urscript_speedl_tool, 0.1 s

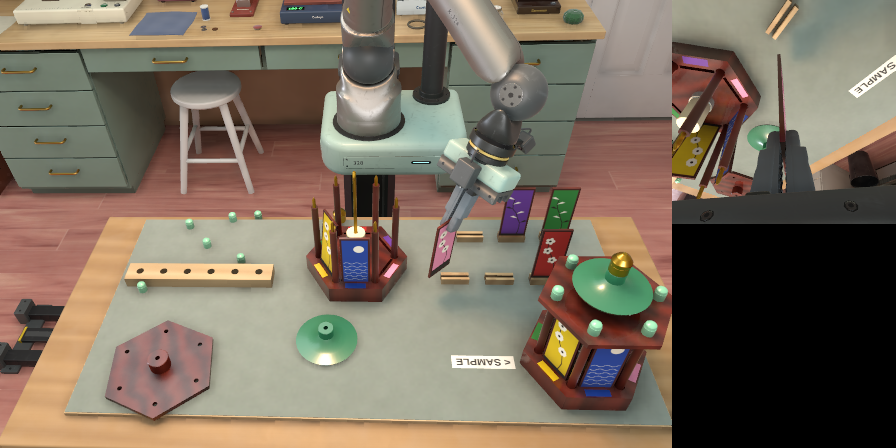R 156 628 682, -36 92 -17, 63 10 -77, 3. Camera 820, -3 67 74, 100 4 0

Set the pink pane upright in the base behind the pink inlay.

speedl(in_tool([-0.048, -0.095, 0.041, -0.18, -0.11, -0.60]), a=5)
rq_move(255)
